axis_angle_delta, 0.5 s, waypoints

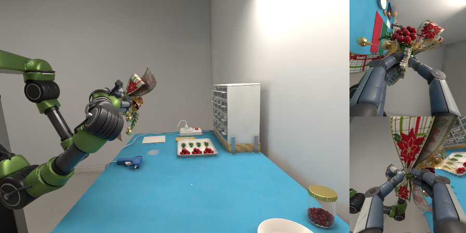R 597 -87 324, 17 99 2, 76 -12 -64, 18, tips 0 -18 145, 12 15 146, -12 18 147. L 578 -29 316, 42 -90 -5, 10 -1 99, 0, tips 0 7 143, 12 -10 147, -12 -11 147. Camera 808 -790 364, -3 99 -17, 100 2 -6

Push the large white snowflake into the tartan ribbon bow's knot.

right position: 0.0 0.0 0.0; rotation: 0.50 0.08 0.86 0.1; gripper: 1.6; thumb: 0.0 0.0 -0.1; index: 0.0 0.3 0.1; middle: 0.0 -0.6 -0.2
left position: 0.0 0.0 0.0; gripper: 0.0; thumb: 0.0 -2.9 -1.9; index: 0.0 2.6 -1.4; middle: 0.0 2.7 -1.5
